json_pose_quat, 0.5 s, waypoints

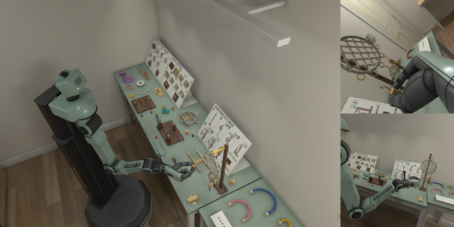R 664 154 211, 57 82 -6, 80 -57 -20, 4, tips 19 38 148, 22 71 150, 9 53 80, -14 50 72. Base. Camera 1050 -620 1519, -39 60 -70, 87 49 -7
{"arm": {"position": [0.664, 0.154, 0.211], "rotation": [0.377, -0.677, -0.271, -0.570], "gripper": 0.004, "thumb": [0.019, 0.038, 0.148], "index": [0.022, 0.071, 0.150], "middle": [0.009, 0.053, 0.080], "ring": [-0.014, 0.050, 0.072]}, "base": [0.000, 0.000, 0.000]}

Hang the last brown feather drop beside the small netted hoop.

{"arm": {"position": [0.714, 0.135, 0.227], "rotation": [0.414, -0.616, -0.200, -0.640], "gripper": 0.000, "thumb": [0.021, 0.043, 0.147], "index": [0.022, 0.067, 0.149], "middle": [0.008, 0.052, 0.081]}}
